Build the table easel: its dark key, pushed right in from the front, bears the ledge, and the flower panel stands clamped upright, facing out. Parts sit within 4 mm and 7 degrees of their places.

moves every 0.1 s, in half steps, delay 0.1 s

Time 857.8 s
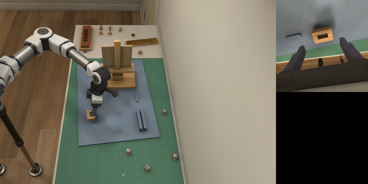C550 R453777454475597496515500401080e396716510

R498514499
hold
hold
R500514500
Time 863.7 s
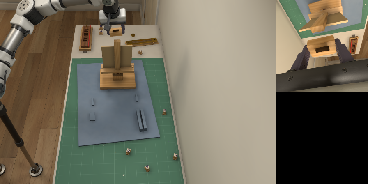C550 R482698505510596526401511495057e393672503

R504518477
R504518491499500502500
R505512498
R508506497
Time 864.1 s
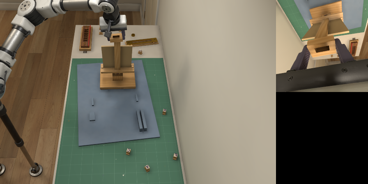C550 R483702500509596526401510495057e394673503

R509504495499500502500
R511504496
R510504498
R507502499502498501500
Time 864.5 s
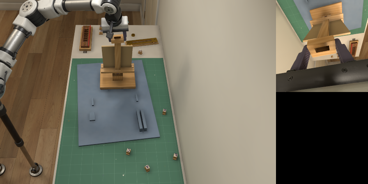C550 R485702499508596526401509495057e396673502

R505502498506498505500
R504502500512498508500
R503504499515498507500
R502504501515498507500
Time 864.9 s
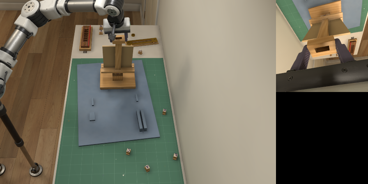C550 R486703499503595531400505494057e399671499

R500504500515498507500
R499506502516498509500
R499506502516498509500
R498506504514498508500
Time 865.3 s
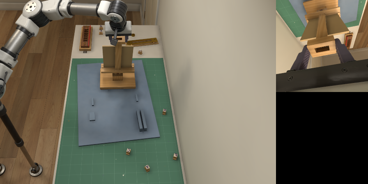C550 R485704499497591542400500493057e402669497

R499504502509500504500
hold
hold
hold
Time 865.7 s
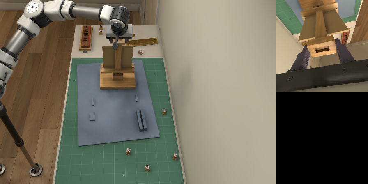C550 R485705499495588547400498492057e403669496

R497510507498500499500
R496518514496500498500
R494524517495500498500
R495524515
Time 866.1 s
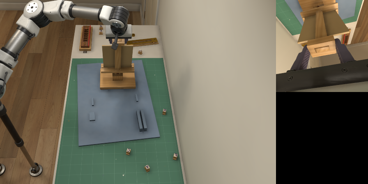C550 R485708502496589544400499492057e401671498

R493524515496500498500
R494522513496500498500
R497522512
R499520508
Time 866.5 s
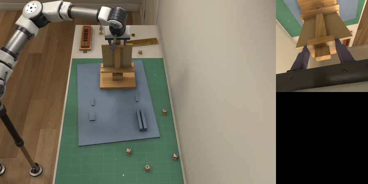C550 R484713504497591542400500493057e399673500

R499514502
R501508498502500501500
R500504496
R501504494504500502500
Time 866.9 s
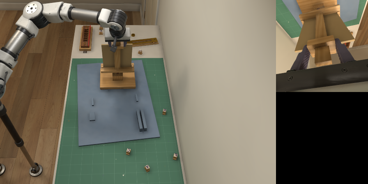C550 R484715504496590543400500493057e399674501

R501504494504500500500
R501506494
hold
R501504498500500500519
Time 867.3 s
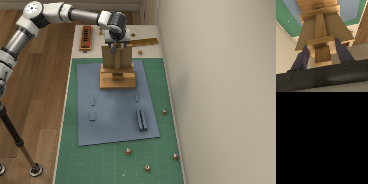C550 R484715503497589545400500493057e400674500

hold
hold
hold
hold
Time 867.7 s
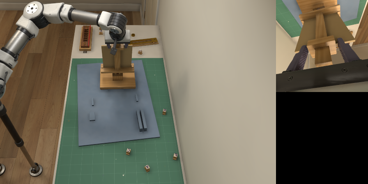C550 R484715503496589545400500492076e400674500

hold
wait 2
R500476489
R501454474
R503446455
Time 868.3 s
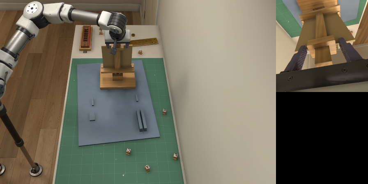C550 R484712501497589545400500492076e400671499

R504456443e521484479
R504468427
R503482416
R504488414
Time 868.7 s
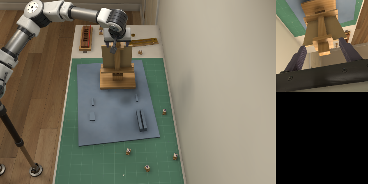C550 R485704488497589545400500493076e405668494

R504490423
R503494455
R500498485499500502500
hold
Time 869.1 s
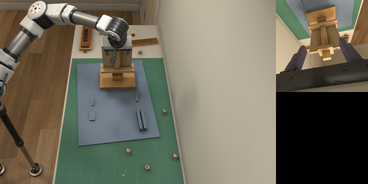C550 R485702475497589545400500492076e409667490

hold
hold
hold
hold
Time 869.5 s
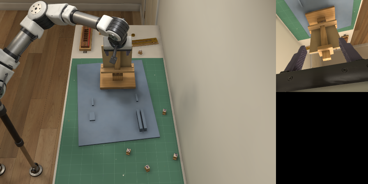C550 R485702475496589545400499493076e409667490

hold
hold
hold
hold
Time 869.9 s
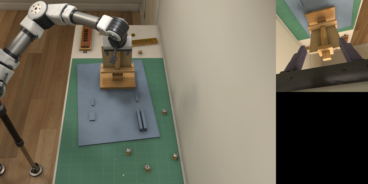C550 R485702476496589545400499493076e409667490

hold
hold
hold
hold
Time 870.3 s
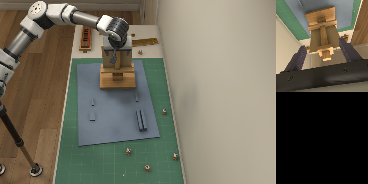C550 R485702476496589545400499493076e409667490

done
